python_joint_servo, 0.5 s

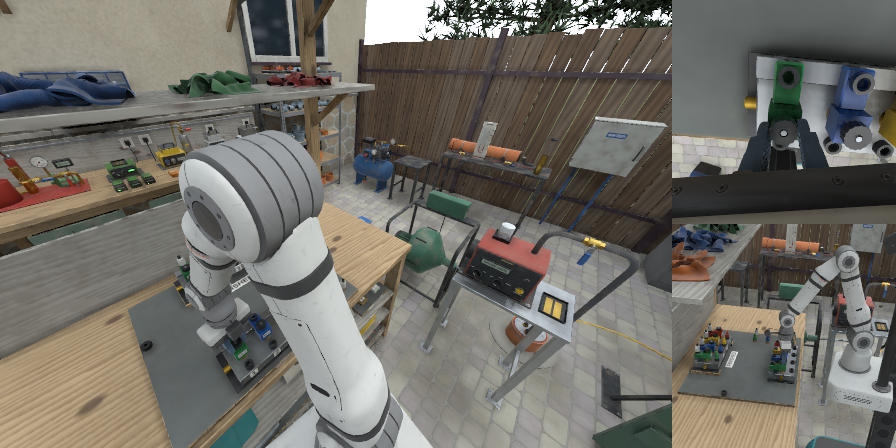R joints -21 14 133 0 33 1, 399 129 117, 0 0 -100, 34 -94 0, 27. Torso joints 540. Base. Camera -7 98 728, 65 -49 -58, -60 -80 0
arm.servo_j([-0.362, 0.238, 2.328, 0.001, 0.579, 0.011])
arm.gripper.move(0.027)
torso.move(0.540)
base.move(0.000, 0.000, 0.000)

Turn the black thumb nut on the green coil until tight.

arm.servo_j([-0.362, 0.242, 2.323, -0.008, 0.576, 1.235])
arm.gripper.move(0.017)
